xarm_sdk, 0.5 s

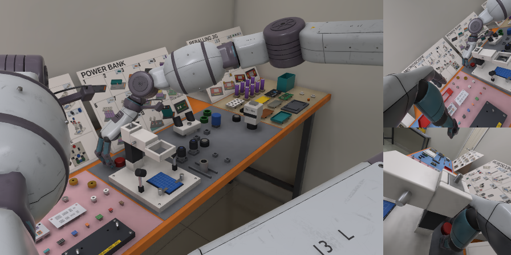R 900 138 23, 0 0 -100, 26 96 0, 41, tips 21 27 153, 30 89 155, 6 89 154. L 726 419 224, 0 0 -100, -94 34 0, 119, tips 22 14 152, 30 -130 154, 6 -130 154. Base. Camera 129 645 608, 59 -66 -47, -75 -66 -2
right.set_servo_cartesian([900.1, 137.6, 22.7, 179.9, -0.1, 164.7])
right.set_gripper_position(294)
right.move_thumb(21.3, 27.2, 153.3)
right.move_index(29.8, 89.0, 154.6)
right.move_middle(5.9, 88.5, 154.4)
left.set_servo_cartesian([725.7, 419.2, 224.3, 179.8, 0.0, -109.7])
left.set_gripper_position(850)
left.move_thumb(21.6, 13.5, 151.9)
left.move_index(29.9, -129.7, 153.6)
left.move_middle(5.8, -130.2, 154.5)
base.move(0.0, 0.0, 0.0)

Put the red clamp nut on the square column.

right.set_servo_cartesian([900.4, 137.3, 23.1, 179.8, -0.1, 164.7])
right.set_gripper_position(94)
right.move_thumb(21.7, 40.5, 151.6)
right.move_index(29.8, 77.7, 153.4)
right.move_middle(5.8, 80.6, 153.4)
left.set_servo_cartesian([725.5, 419.3, 224.2, 179.8, 0.0, -109.7])
